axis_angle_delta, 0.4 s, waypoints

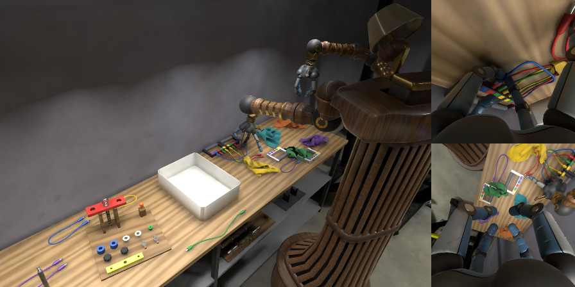R 549 43 487, 0 0 -100, 100 10 0, 44, tips 0 -32 178, 31 0 179, 0 31 178, -32 0 179. L 741 321 28, -16 29 -94, -81 -58 -4, 163, tips 0 148 155, 10 2 175, 0 -34 132, -18 0 181. Base. Camera -855 1127 1170, 79 -29 -54, -32 -95 5

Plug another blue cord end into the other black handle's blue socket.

right position: -0.2 1.8 0.0; rotation: -0.15 -0.07 0.99 1.9; gripper: 4.3; thumb: 0.0 0.0 0.0; index: 0.0 0.0 0.0; middle: 0.0 0.0 0.0; ring: 0.0 0.0 0.0
left position: -1.1 2.5 0.0; rotation: 0.09 0.25 0.96 1.7; gripper: 16.2; thumb: 0.0 0.0 0.0; index: -1.3 -0.2 -0.8; middle: 0.0 0.0 0.0; ring: 1.7 0.1 -0.9
base: 0.0 0.0 -1.9
